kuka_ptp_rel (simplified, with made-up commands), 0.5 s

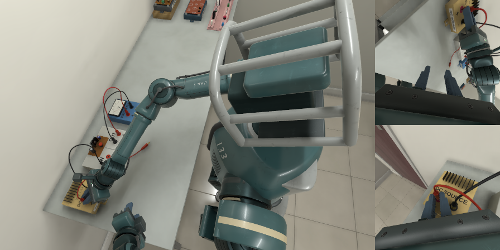R joints 83 -14 -117 56 -128 30 -117, 578 212 73, 57 47 -67, 64 -77 1, 12. L joints 107 88 -123 134 -87 38 -100, 364 218 152, 33 -57 -75, 53 -55 65, 36. Torso joints 450. Base. Camera 121 282 909, 17 -48 -86, -97 -25 -5

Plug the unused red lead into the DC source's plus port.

R: PTP_REL {A1 -1.80, A2 -0.85, A3 -0.67, A4 -2.29, A5 -0.55, A6 -1.11, A7 -0.26}
R: GRIP(0.2)
L: PTP_REL {A1 -0.03, A2 -0.12, A3 -0.01, A4 -0.24, A5 0.29, A6 -0.04, A7 -0.26}
